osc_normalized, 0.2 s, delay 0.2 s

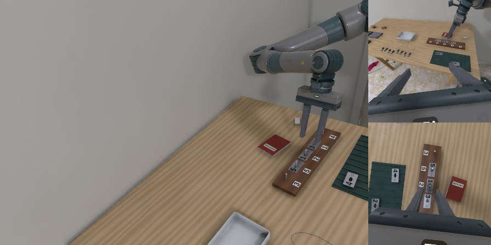R 541 -334 889, 26 -5 -96, -19 -98 0, 40. L 642 83 1036, 15 -74 -66, -97 -23 4, 128. Camera 1345 -186 1550, -62 -54 -57, -55 82 -18

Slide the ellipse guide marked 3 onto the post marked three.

[-0.097, 0.018, -0.025, -0.023, -0.157, -0.001, 0.37, 0.000, 0.000, 0.000, 0.000, 0.000, 0.000, -1.00]
